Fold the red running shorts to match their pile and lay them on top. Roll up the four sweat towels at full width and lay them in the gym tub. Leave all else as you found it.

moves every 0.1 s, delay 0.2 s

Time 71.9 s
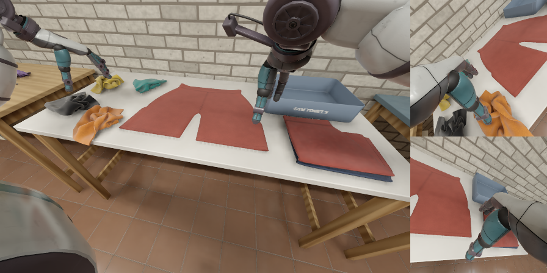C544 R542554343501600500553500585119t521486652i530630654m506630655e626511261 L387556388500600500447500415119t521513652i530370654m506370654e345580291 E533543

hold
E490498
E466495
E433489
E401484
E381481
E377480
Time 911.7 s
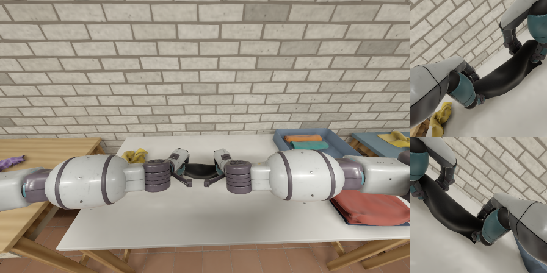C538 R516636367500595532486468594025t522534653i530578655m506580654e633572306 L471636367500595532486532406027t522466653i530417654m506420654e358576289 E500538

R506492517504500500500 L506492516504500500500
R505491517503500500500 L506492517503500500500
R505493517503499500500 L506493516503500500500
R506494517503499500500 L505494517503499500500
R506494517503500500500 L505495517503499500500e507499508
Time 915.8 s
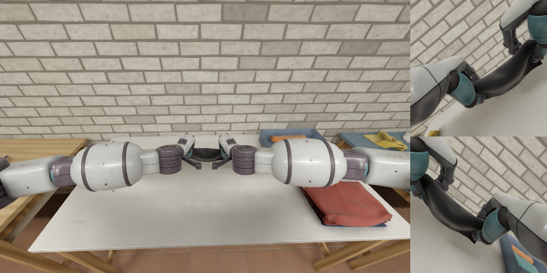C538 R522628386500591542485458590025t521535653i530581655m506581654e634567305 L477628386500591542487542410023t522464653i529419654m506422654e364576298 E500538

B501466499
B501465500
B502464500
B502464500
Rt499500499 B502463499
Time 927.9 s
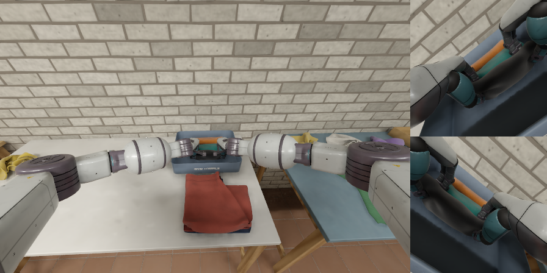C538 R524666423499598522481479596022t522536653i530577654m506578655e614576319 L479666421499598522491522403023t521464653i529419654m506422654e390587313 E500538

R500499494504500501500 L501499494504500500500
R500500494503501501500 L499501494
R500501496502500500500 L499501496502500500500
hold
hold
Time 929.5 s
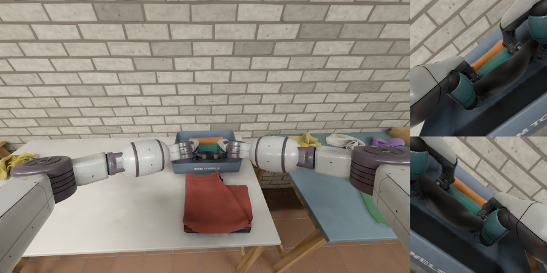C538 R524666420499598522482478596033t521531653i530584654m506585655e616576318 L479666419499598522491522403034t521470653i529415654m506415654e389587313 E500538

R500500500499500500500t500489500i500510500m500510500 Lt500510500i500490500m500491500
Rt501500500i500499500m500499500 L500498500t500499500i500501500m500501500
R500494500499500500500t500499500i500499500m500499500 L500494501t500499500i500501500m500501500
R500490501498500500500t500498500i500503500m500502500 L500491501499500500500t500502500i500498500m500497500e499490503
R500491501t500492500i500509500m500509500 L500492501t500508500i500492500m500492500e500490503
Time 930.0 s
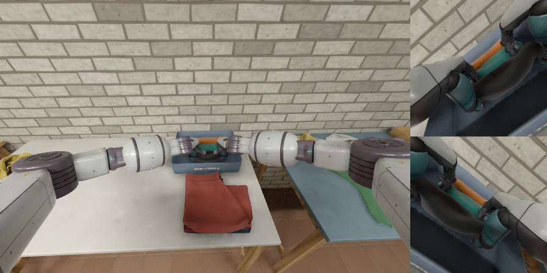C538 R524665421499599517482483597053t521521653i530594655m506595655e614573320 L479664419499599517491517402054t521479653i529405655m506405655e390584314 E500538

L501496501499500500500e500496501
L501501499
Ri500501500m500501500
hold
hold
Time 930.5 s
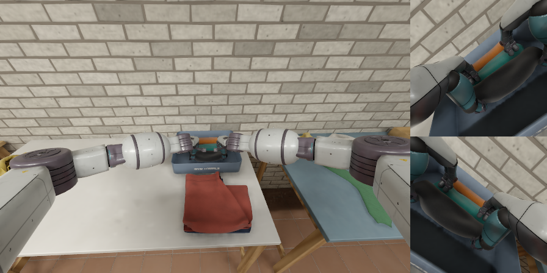C538 R524662421499599515482485597068t521514653i530602655m506602655e615571320 L479662419499599515491515402067t521486653i530398655m506398655e390582315 E500538

hold
R500497501 L500498500
R500494501 L500495500
R500491500 L500491500
R499490499 L500489500
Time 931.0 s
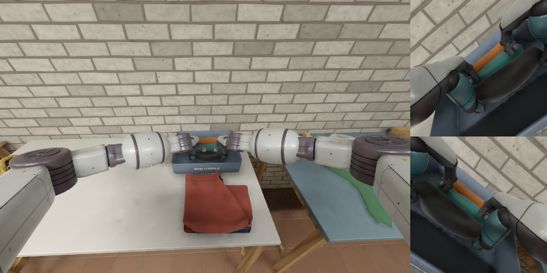C538 R524662421499599516482485597068t521514653i530602655m506602655e615571320 L479662419499599515491515402067t521486653i530398655m506398655e390582315 E500538

R499486500 L499486500
R500483500e503488501 L499483499
R501479499501500500500e505486500 L498480499501501500500
R502477498 L498477498
R504477496501501500500 L496477496501500500500e490488498
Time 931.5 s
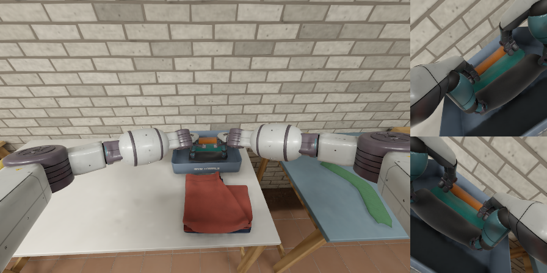C538 R524654421499599516482484597068t521514653i530602655m506602655e617566320 L479654419499599516491516402067t521486653i530398655m506398655e387578315 E500538

R505477494502501500500 L495477494502500500500e488488497
R507479493 L492478494502500500500e487489495
R509480492502500499500 L492480493502501500500e486490494
R509479491502501500500 L491480492
R510482489 L489482490501500500500
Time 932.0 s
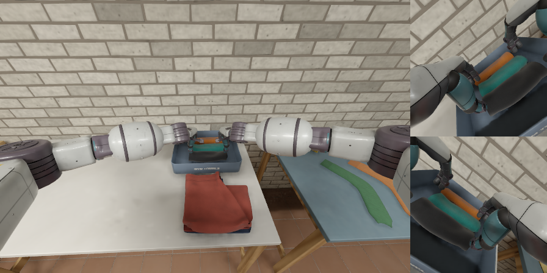C538 R526643419499598519483482597068t521514653i530602655m506602655e621561318 L476643417499598519490519402067t521486653i530398655m506398655e382573313 E500538

R511482489500502500500 L488482490
R513483488500502500500e514489490 L487484489500499500500
R513486487500502500500e514490489 L486487488499498499500
R514487487500502500500e515492488 L486487487
R515489486500502500500e515493487 L485488487500499500500
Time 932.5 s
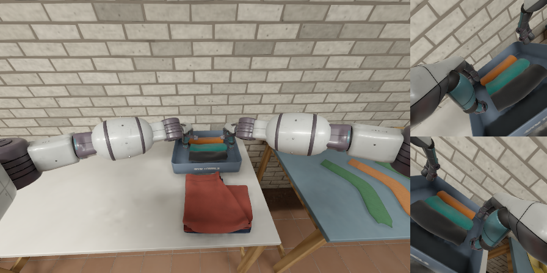C538 R532633413500598521485479597068t521514653i530602655m506602655e629557313 L471633411500598521490521403067t521486653i530398655m506398655e374569309 E500538

R516490485499502500500 L485490486500499500500
R515489485499502501500 L484490487500498500500
R516492485500502501500 L484493486
R515495487500502500500 L485495487499499500500
R512496489 L488495490
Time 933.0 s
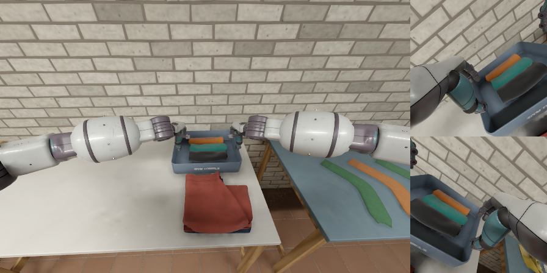C538 R540626406499598521489479597068t521514653i530602655m506602655e638553305 L463627404500598521493521403068t521486653i530398655m506398655e366566302 E500538

R508498492499501500500 L491497493
R506499494 L494499495e494495495
L496500497
hold
hold
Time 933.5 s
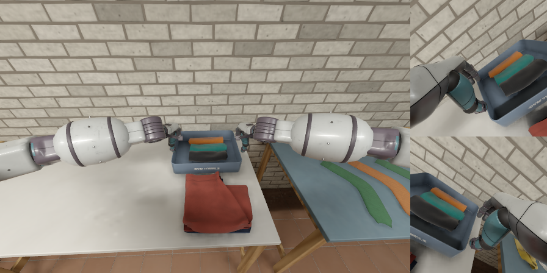C538 R546624400500598521491479597068t521514653i530602655m506602655e644553300 L457625399500598521494521402068t521486653i530398655m506398655e360564297 E500538

R500500500
hold
B500501500
B500503500
B500505500
B500507500
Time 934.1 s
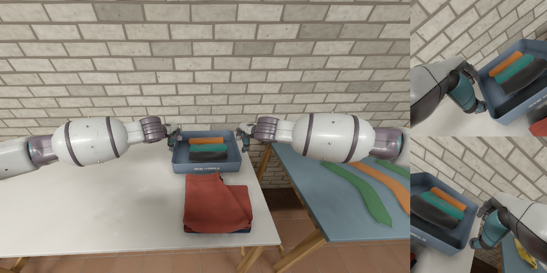C538 R547624400500598521491479597068t521514653i530602655m506602655e644553299 L456625398500598521494521402068t521486653i530398655m506398655e360564296 E500538

B500509500
B499511500
B499512500
B499514500
L500500500 B500516500
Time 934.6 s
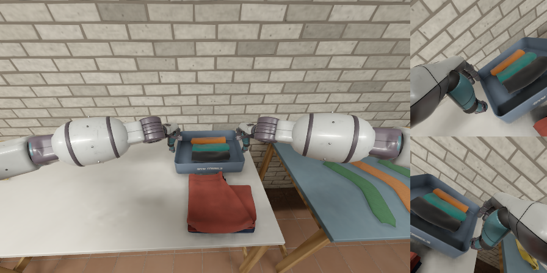C538 R547624400500598520491480598068t521514653i530602655m506602655e644553299 L456625398500598521494521402068t521486653i530398655m506398655e360563296 E500538

B500518500
B499520500
B499522499
B499523499
B499525500
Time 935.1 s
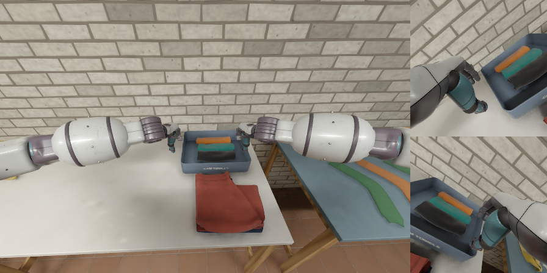C538 R547625400500598520491480598068t521514653i530602655m506602655e644553299 L457625398500598521494520402068t521486653i530398655m506398655e360564296 E500538

B499526500
B499528500
B499529500
B499531500
B499532499
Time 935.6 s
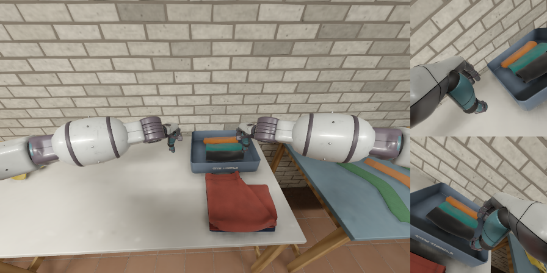C538 R547624400500598521491480598068t521514653i530602655m506602655e645553299 L457625398500598521494521402068t521486653i530398655m506398655e361564296 E500538

B499533499
B499534500
B499535500
B499536500
B499537500
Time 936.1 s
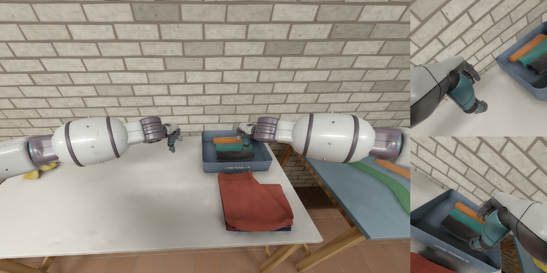C538 R547624400500598521491480597068t521514653i530602655m506602655e645553300 L457625399500598521494521402068t521486653i530398655m506398655e362564296 E500538

B499538500
B498539499
B498540499
B499540500
B499540500
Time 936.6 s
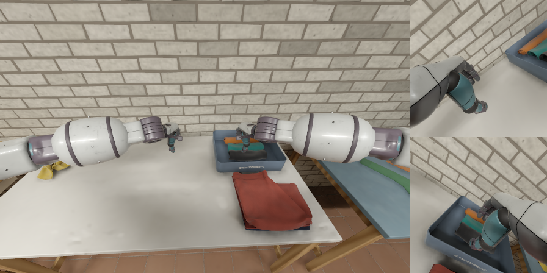C538 R547624400500598520491480598068t521514653i530602655m506602655e644553299 L457625398500598521494521402068t521486653i530398655m506398655e360564296 E500538

B499540499
B498541499
B498541500
B498541500
B499541500
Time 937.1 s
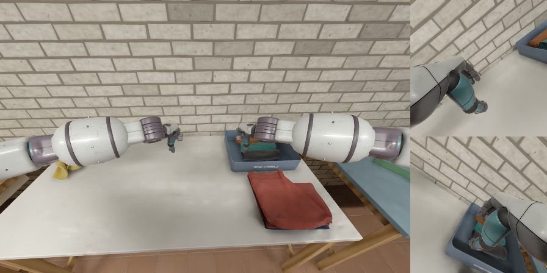C538 R547625400500598520491480598068t521514653i530602655m506602655e646553299 L457625398500598521494521402068t521486653i530398655m506398655e362564296 E500538

B499541499
B499541499
B499540500
B498540500
B498539500
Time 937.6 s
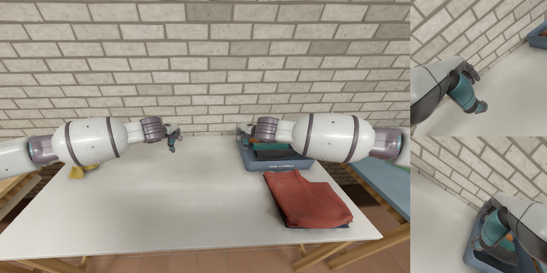C538 R547624400500598520491480598068t521514653i530602655m506602655e646553299 L457625398500598521494521402068t521486653i530398655m506398655e362564296 E500538

B499539499
B499538500
B499537500
B499536500
B499536499
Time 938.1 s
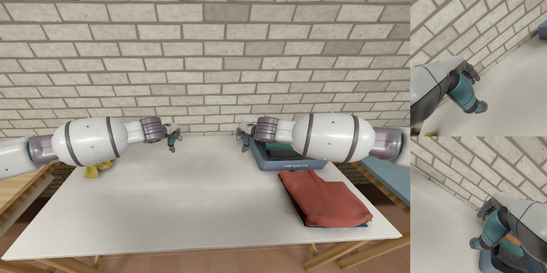C538 R547624400500598521491480597068t521514653i530602655m506602655e646553300 L457625399500598521494521402068t521486653i530398655m506398655e362564296 E500538

B498535499
B498533500
B499532500
B499531500
B499529499
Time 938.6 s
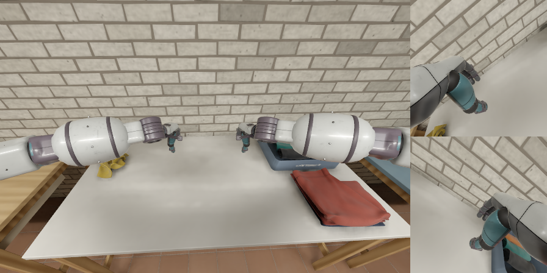C538 R547624400500598521491480597068t521514653i530602655m506602655e646553300 L457625399500598521494521402068t521486653i530398655m506398655e362564297 E500538

B499528500
B499526500
B499525500
B499523500
B500522500
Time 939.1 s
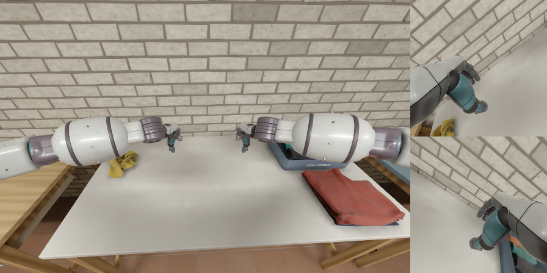C538 R547624400500598521491480597068t521514653i530602655m506602655e645553300 L457625399500598521494521402068t521486653i530398655m506398655e361564296 E500538

B500520500
B499518499
B499516499
B500515500
B500513500
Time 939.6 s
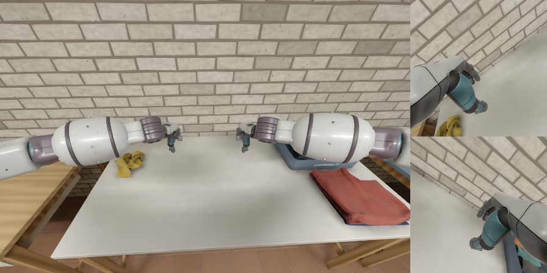C538 R547624400500598520491480598068t521514653i530602655m506602655e645553299 L457625398500598521494521402068t521486653i530398655m506398655e361564296 E500538

B499511500
B499509500
B500507500
B500505500
hold
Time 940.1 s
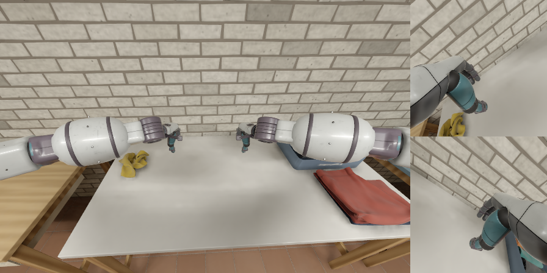C538 R547624400500598520491480598068t521514653i530602655m506602655e644553299 L457625398500598521494521402068t521486653i530398655m506398655e361564296 E500538

hold
hold
hold
hold
hold
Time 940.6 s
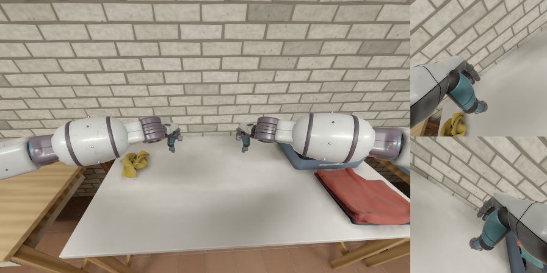C538 R547624400500598521491480598068t521514653i530602655m506602655e644553299 L457625399500598521494521402068t521486653i530398655m506398655e360564296 E500538

L495500500500502500500
L490500499499504500500t500499500i500501500m500501500
L484500498499505500500
L479501498499507500500t500498500i500502500m500502500
L473503497498510501500t500496500m500501500
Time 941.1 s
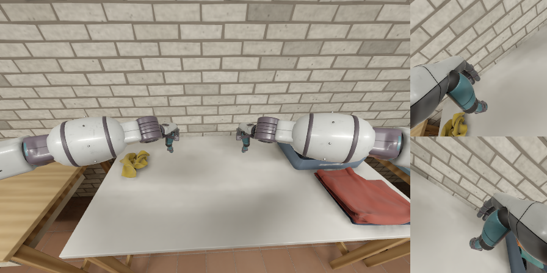C538 R547624400500598521491480598068t521514653i530602655m506602655e644553299 L454625398500598520490520402067t521486653i530398655m506398655e358563295 E500538

L468503497497512501500t501491500i500504500m500502500
L467504497497513500500t500498500i500502500m500502500e481485478
L467505497497514500500t500494500i500505500m500504500
L467507496497514500500t500502500i500501500m500501500
L468508496497514500500t500498500i500502500m500501500
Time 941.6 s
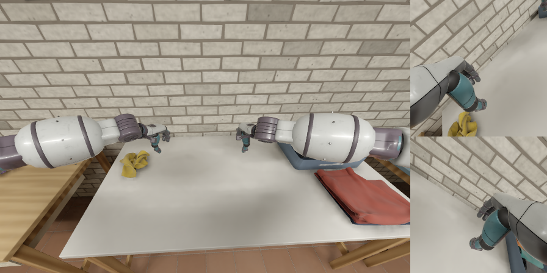C538 R547624400500598521491479597068t521514653i530602655m506602655e644553299 L439626396502599516470516406058t522480653i529402655m506401655e350558284 E500538

L468510496496514501500t500491498i500506499m500503499
L468509497496514501500t500498500i500503500m500504500
L469511496496514501500t500498500i500502500m500502500
L470512496497515501500t500495500i500504500m500503500
L471514495497515501500t500501500i500501500m500502500
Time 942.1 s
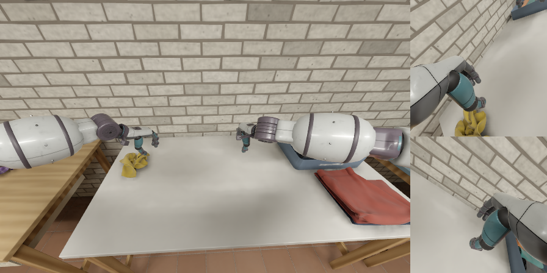C538 R547624400500598521491479597068t521514653i530602655m506602655e644553299 L420632393504600508444509418049t521475653i529407654m506406654e343553275 E500538

L472516495497514501500t500497500i500502500
L474519495498513502500t500503500m500502500e500506498
L476521495498513502500t500500501
L479523495498512502500t500500501m500501500
L481525495498512502500t500493499i500503500m500501500
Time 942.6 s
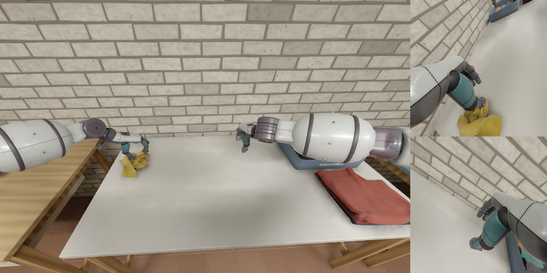C538 R547624400500598521491479597068t521514653i530602655m506602655e644553299 L407640390503600504426505433044t521473653i529410654m506408654e343557273 E500538

L483522496499510502500t500499499i500502500m500503500
L486519497499508502500t500495499i500502500m500502500
L490514497499506502500t500503500m500502500
L494510498499504501500
L497505499
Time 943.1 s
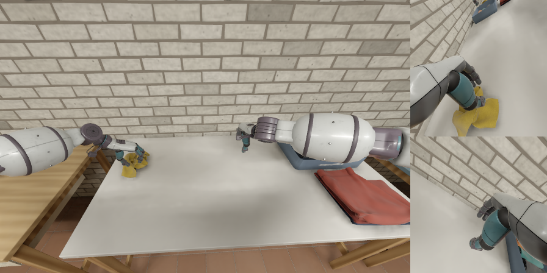C538 R547624400500598521491480597068t521514653i530602655m506602655e644553299 L398651387501600501414501449038t521470653i529412654m506411654e344563274 E500538

hold
hold
hold
L500504500500502500500
L500509499500504500500t500496500i500502500m500501500
L500514498500506500500t500500501i501500500e505504507
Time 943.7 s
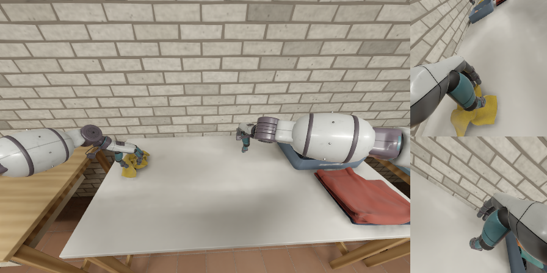C538 R547624400500598521491480597068t521514653i530602655m506602655e644553300 L396653387500600500413500451040t521473653i529412654m506412654e345564275 E500538

L500516499500507501500t500499500i500501500
L500517499500508501500t501492498i500505499m500503499
L500519497499508500500t500499500i500499500m500499500
L499515498500506500500t500496500i500501500m500501500
L499510499500504500500t499503501i500498501m500500501
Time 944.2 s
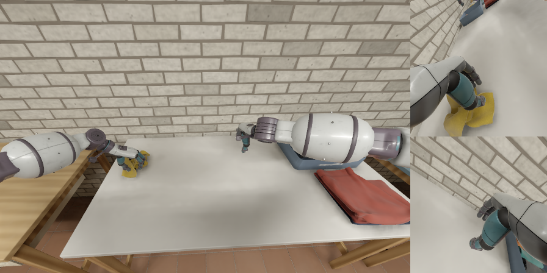C538 R547625400500598520491480598068t521514653i530602655m506602655e644553300 L397662386500600500407500463032t522467652i530416654m506414654e347567278 E500538

L501505499t500498500i500502500m500501500
Lt500503500i500499500
L500500500
Li500499500
hold
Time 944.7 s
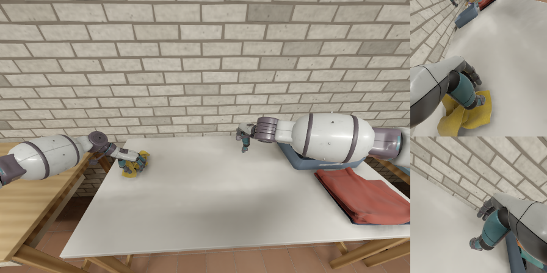C538 R547625400500598521491479597068t521514653i530602655m506602655e644553300 L397665385500600500406500467034t522469653i530414654m506414654e349570280 E500538

L500502500
L500504500
L500505500
L499505500
L499505500
